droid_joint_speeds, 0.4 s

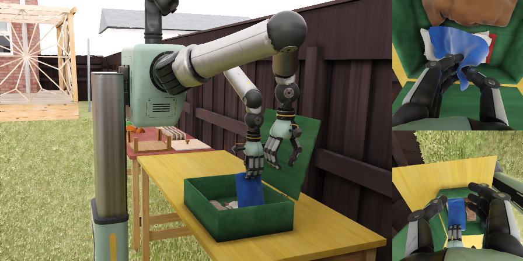R joints 124 54 -129 127 -71 9 -22, 426 -286 315, 0 0 -100, -100 2 0, 40, tips 0 -29 144, 23 29 147, 0 28 146, -23 28 146. L joints 101 3 -125 98 -55 6 94, 464 -4 185, 0 0 -100, -1 100 0, 2, tips 0 16 145, 23 2 146, 0 -4 148, -23 2 146. Torso joints 912. Base. Camera -236 -1306 634, 32 93 -18, 94 -33 1

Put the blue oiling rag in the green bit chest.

[0.00, 0.00, 0.00, 0.00, 0.00, 0.00, 0.00, 0.68, 0.000, 0.000, 0.000, 0.000, 0.000, 0.000, 0.000, 0.000, 0.000, 0.000, 0.000, 0.000, -0.03, -0.08, -0.06, -0.07, -0.07, 0.01, -0.02, 1.00, 0.000, 0.000, 0.000, 0.000, 0.000, 0.000, 0.000, 0.000, 0.000, 0.000, 0.000, 0.000, 0.000, 0.000, 0.000, 0.000]
